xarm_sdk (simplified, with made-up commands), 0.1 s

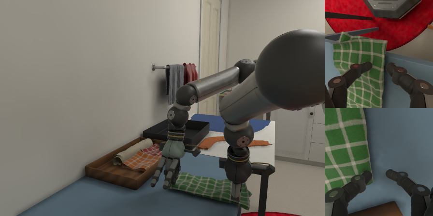R 581 196 42, 0 25 -97, 0 97 25, 22, tips 0 -21 145, 23 103 129, 0 19 147, -23 97 134. L 358 182 49, 0 -35 -94, -1 94 -35, 22, tips 0 21 145, 23 -103 129, 0 -19 147, -23 -103 129. Camera 283 869 448, 43 -88 -19, -90 -44 0
right.set_servo_cartesian([581.2, 196.0, 41.8, 165.3, -0.2, -179.9])
right.set_gripper_position(150)
right.move_thumb(0.0, -20.6, 144.7)
right.move_index(23.0, 103.2, 128.6)
right.move_middle(0.0, 19.3, 146.7)
right.move_ring(-23.0, 97.3, 133.8)
left.set_servo_cartesian([357.8, 181.6, 49.1, -159.5, 0.1, -179.6])
left.set_gripper_position(148)
left.move_thumb(0.0, 20.8, 144.8)
left.move_index(23.0, -102.9, 129.0)
left.move_middle(0.0, -18.8, 146.8)
left.move_ring(-23.0, -102.6, 129.2)

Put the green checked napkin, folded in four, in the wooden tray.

right.set_servo_cartesian([581.4, 190.5, 66.9, 166.8, 0.1, -179.9])
right.set_gripper_position(153)
right.move_index(23.0, 103.1, 128.7)
right.move_middle(0.0, 19.2, 146.8)
right.move_ring(-23.0, 102.7, 129.4)
left.set_servo_cartesian([358.3, 180.9, 72.4, -163.6, 0.0, -179.6])
left.move_thumb(0.0, 21.5, 144.7)
left.move_index(23.0, -102.9, 129.2)
left.move_middle(0.0, -18.7, 146.7)
left.move_ring(-23.0, -102.9, 129.4)
